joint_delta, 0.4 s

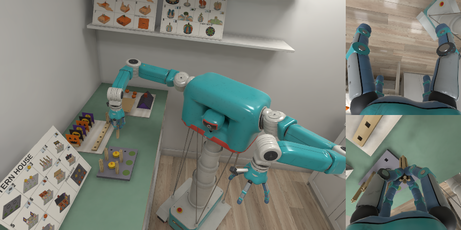R joints 56 85 -56 108 -88 84 90, 417 -422 143, 0 0 -100, -59 81 0, 7, tips 0 -7 123, 10 0 122, 0 13 123, -10 0 122. L joints 79 83 -58 118 -74 97 -35, 385 327 265, 0 0 -100, 0 -100 0, 126, tips 0 73 123, 73 0 123, 0 -73 123, -73 0 123. Torso joints 458. Base. Camera 996 383 934, -66 -48 -58, -64 76 10

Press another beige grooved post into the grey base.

R541385486517454532620493t500529476i462500463m500460462r536500465 L500500500500500500501500 B500500500
